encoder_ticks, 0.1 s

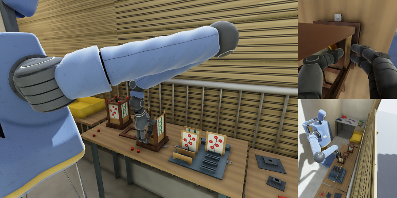R joints 104 32 -124 138 -63 -28 -2, 551 -117 62, 30 6 -95, -93 -21 -30, 18, tips 0 -21 177, 15 19 178, -15 19 178. Torso joints 663. Base. Camera -55 -762 595, 67 68 -31, 70 -71 -4
3236,2406,636,3622,1336,1725,2023,18,0,-21,177,15,19,178,-15,19,178,663,0,0,2048

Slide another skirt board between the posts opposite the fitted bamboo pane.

3276,2406,649,3638,1324,1768,2042,18,0,-21,176,15,19,178,-15,19,178,663,0,0,2048
